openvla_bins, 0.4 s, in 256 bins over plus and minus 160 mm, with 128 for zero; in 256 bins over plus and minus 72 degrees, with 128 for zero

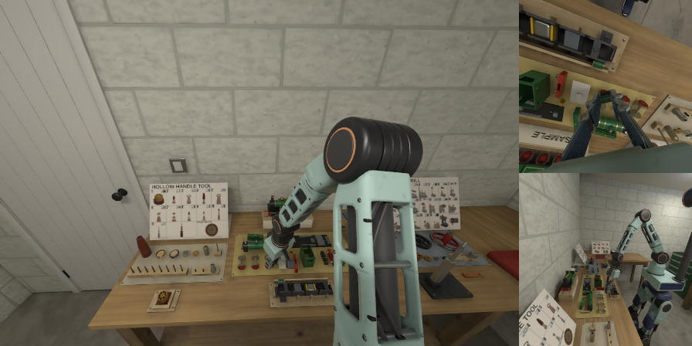R 55 369 717, -10 76 64, -81 31 -50, 23. Base. Camera 759, 0 -88 -48

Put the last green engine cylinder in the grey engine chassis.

128 128 128 128 128 128 24 121 109 128
